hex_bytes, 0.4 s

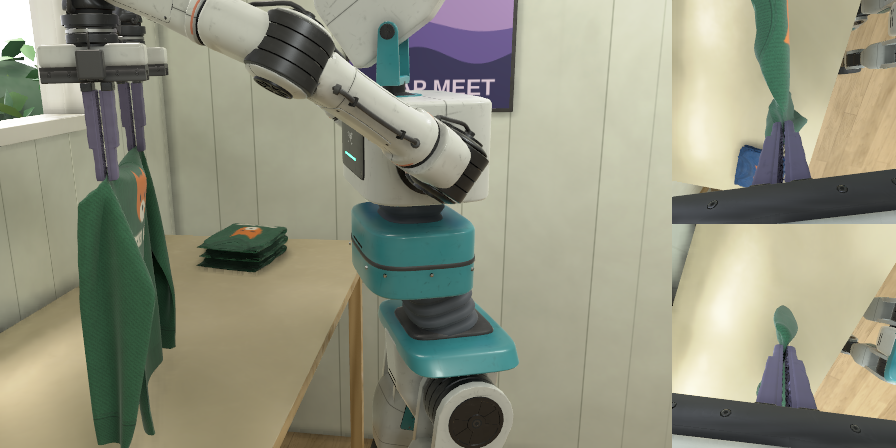R -359 145 1161, 0 100 1, 99 0 12, 5. L -313 145 873, 0 100 0, 98 0 19, 4. Base. Camera 1379, -1 25 97, 100 2 0

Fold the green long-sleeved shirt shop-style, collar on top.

800800800800800800F33800800800800800800FE8800800800
